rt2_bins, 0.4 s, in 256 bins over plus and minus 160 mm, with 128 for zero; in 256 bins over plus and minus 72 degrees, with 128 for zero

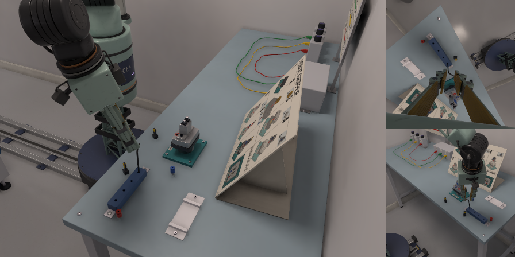R 548 -572 139, 14 26 -96, -77 63 6, 26. Camera 928 -1038 629, -31 73 -61, 91 41 2

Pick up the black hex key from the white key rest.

0 135 130 129 106 134 194 217
